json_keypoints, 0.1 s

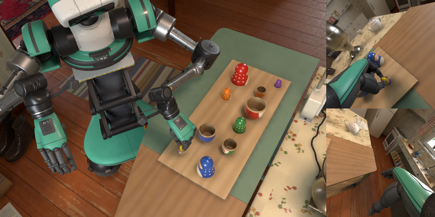R 577 -187 1036, 0 0 -100, 100 0 0, 96, tips 15 -12 123, 21 106 124, 4 106 125, -13 107 122, -28 104 102. L 587 166 841, 0 1 -100, -92 -38 0, 1, tips 15 -36 124, 16 -59 125, 7 -45 63, -10 -42 56, -22 -41 51. Camera 1080 -20 1774, -58 16 -80, 35 93 -7
{"right": {"points": [577.3, -187.0, 1156.0, 519.3, -186.9, 1036.0, 635.3, -186.9, 1036.0], "thumb": [14.9, -12.0, 123.1], "index": [21.1, 105.6, 124.2], "middle": [3.9, 106.3, 125.3], "ring": [-12.5, 106.7, 121.6], "little": [-28.1, 104.3, 102.2]}, "left": {"points": [587.1, 164.3, 961.0, 577.5, 162.0, 840.9, 596.6, 170.0, 841.0], "thumb": [15.5, -36.1, 123.9], "index": [16.1, -58.8, 125.2], "middle": [6.7, -44.8, 62.7], "ring": [-10.4, -42.4, 56.0], "little": [-21.8, -41.3, 50.9]}}

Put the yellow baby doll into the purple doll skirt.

{"right": {"points": [577.2, -187.1, 1156.1, 519.2, -187.1, 1036.1, 635.2, -187.0, 1036.1]}, "left": {"points": [586.7, 163.5, 956.5, 577.6, 161.5, 836.5, 596.1, 169.1, 836.6], "thumb": [16.1, -46.8, 120.5], "index": [17.6, -48.2, 121.7], "middle": [6.6, -44.8, 62.7], "ring": [-10.6, -42.7, 55.7], "little": [-21.4, -41.3, 50.9]}}
